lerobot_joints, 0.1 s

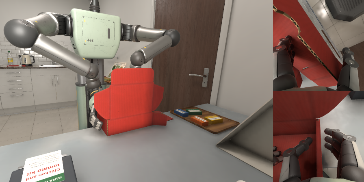R joints 75 25 -122 116 -47 -79 -105, 501 -97 860, 78 0 -63, 0 -100 1, 32, tips 0 -26 145, 23 24 146, 0 24 146, -23 23 147. L joints 83 25 -116 110 -60 -19 131, 422 81 829, 8 -6 -99, -76 64 -10, 126, tips 0 76 145, 23 -74 147, 0 -74 146, -23 -74 147. Torso joints 800. Base. Camera 1074 -290 1146, -83 51 -22, 51 86 3
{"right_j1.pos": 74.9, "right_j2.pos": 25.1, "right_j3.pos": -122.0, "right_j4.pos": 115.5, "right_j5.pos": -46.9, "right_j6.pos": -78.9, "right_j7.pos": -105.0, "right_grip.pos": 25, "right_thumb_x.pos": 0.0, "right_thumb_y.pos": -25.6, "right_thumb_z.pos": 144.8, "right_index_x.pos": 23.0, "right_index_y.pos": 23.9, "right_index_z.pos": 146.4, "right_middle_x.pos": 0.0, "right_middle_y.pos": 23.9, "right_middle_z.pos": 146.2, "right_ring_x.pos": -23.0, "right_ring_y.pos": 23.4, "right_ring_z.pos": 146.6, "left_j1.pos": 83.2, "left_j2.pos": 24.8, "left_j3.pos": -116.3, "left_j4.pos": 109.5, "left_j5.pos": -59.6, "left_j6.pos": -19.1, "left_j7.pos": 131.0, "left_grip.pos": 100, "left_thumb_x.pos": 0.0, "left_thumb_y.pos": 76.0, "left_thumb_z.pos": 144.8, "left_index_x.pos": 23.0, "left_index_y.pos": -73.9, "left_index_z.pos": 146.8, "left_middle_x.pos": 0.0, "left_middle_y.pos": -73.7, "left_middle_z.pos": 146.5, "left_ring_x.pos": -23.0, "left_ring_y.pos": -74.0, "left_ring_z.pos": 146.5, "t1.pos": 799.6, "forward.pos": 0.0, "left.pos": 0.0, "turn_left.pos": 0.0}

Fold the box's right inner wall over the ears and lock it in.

{"right_j1.pos": 74.1, "right_j2.pos": 23.4, "right_j3.pos": -122.8, "right_j4.pos": 113.3, "right_j5.pos": -46.1, "right_j6.pos": -80.1, "right_j7.pos": -104.3, "right_grip.pos": 25, "right_thumb_x.pos": 0.0, "right_thumb_y.pos": -25.3, "right_thumb_z.pos": 144.8, "right_index_x.pos": 23.0, "right_index_y.pos": 24.0, "right_index_z.pos": 146.3, "right_middle_x.pos": 0.0, "right_middle_y.pos": 24.0, "right_middle_z.pos": 146.2, "right_ring_x.pos": -23.0, "right_ring_y.pos": 23.6, "right_ring_z.pos": 146.5, "left_j1.pos": 82.2, "left_j2.pos": 21.1, "left_j3.pos": -117.1, "left_j4.pos": 104.0, "left_j5.pos": -62.5, "left_j6.pos": -13.8, "left_j7.pos": 130.1, "left_grip.pos": 93, "left_thumb_x.pos": 0.0, "left_thumb_y.pos": 75.5, "left_thumb_z.pos": 144.7, "left_index_x.pos": 23.0, "left_index_y.pos": -54.7, "left_index_z.pos": 152.7, "left_middle_x.pos": 0.0, "left_middle_y.pos": -59.5, "left_middle_z.pos": 151.5, "left_ring_x.pos": -23.0, "left_ring_y.pos": -69.6, "left_ring_z.pos": 148.4, "t1.pos": 798.0, "forward.pos": 0.0, "left.pos": -0.2, "turn_left.pos": 0.0}
